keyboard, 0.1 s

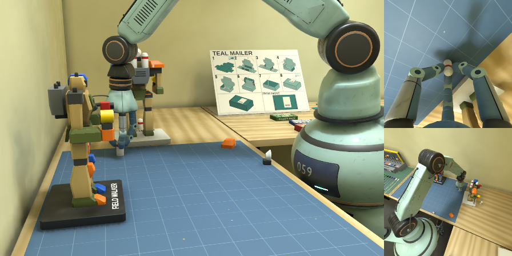R -198 281 1004, -5 100 4, -30 -6 95, 14, tips 0 -15 147, 14 8 147, -12 7 147. Base. Camera 1099, 0 23 97, 100 0 0

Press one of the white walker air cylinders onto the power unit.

> r3 x14
